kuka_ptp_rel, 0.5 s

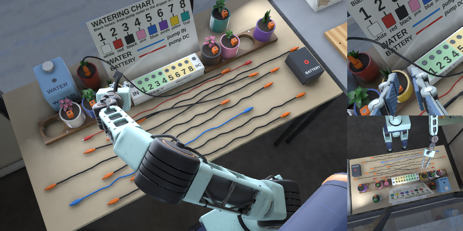R joints -62 42 -36 105 -44 21 -79, 611 198 228, 64 -28 -72, -40 -91 -1, 24. Torso joints 436. Base. Camera 47 269 1200, 36 -18 -92, -45 -89 -1

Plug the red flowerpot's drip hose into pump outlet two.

PTP_REL {A1 11.22, A2 7.55, A3 6.09, A4 -22.07, A5 25.46, A6 38.00, A7 12.50}
